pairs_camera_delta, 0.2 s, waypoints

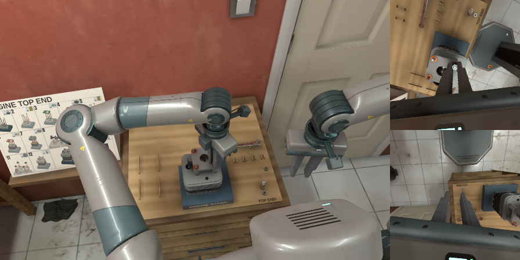R 288 114 809, 4 58 81, -100 -5 8, 27. L 60 97 895, 4 59 81, 57 65 -51, 12. Base. Camera 1017, -4 -59 -81

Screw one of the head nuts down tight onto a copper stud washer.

R: position x=+0 y=+0 z=+0 rotation rx=+0.0 ry=-0.1 rz=+0.0 | L: position x=+0 y=+0 z=+0 rotation rx=-0.1 ry=+0.0 rz=+0.0 grip=+15 | base forward=+0 left=+0 turn_left=+0.0
